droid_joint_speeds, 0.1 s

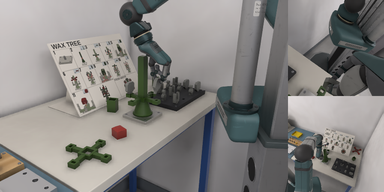R joints -78 27 98 84 -156, 171 395 961, 26 5 -96, -51 -84 -18, 2, tips 15 34 124, 16 57 125, 7 44 66. Torso joints 580. Base. Camera -727 365 1220, 94 8 -34, 9 -100 1

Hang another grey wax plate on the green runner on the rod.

[0.01, 0.03, 0.04, -0.08, -0.03, 1.00, 0.000, 0.000, 0.000, 0.000, 0.000, 0.000, 0.000, 0.000, 0.000, 0.000, 0.000, 0.000, 0.00]
